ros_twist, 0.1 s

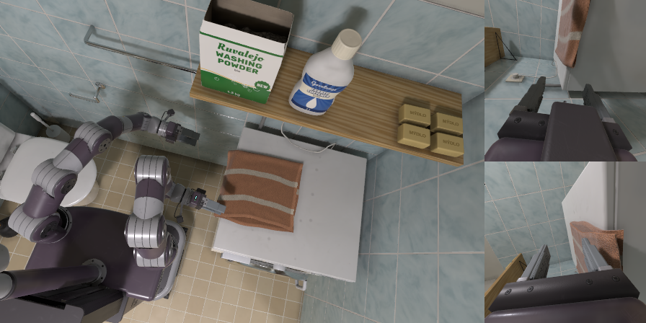R 255 -363 929, -10 -98 -15, 1 15 -99, 62. L 524 -185 897, -1 -98 -20, 1 20 -98, 75. Camera 80 -358 2062, 32 -4 -95, 22 -97 11

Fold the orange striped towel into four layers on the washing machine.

right_twist: {linear: {x: -0.001, y: 0.113, z: -0.186}, angular: {x: -0.09, y: 0.02, z: -0.07}}
right_gripper: {position: 0.073}
left_twist: {linear: {x: 0.005, y: 0.002, z: 0.006}, angular: {x: 0.00, y: 0.00, z: 0.00}}
left_gripper: {position: 0.075}
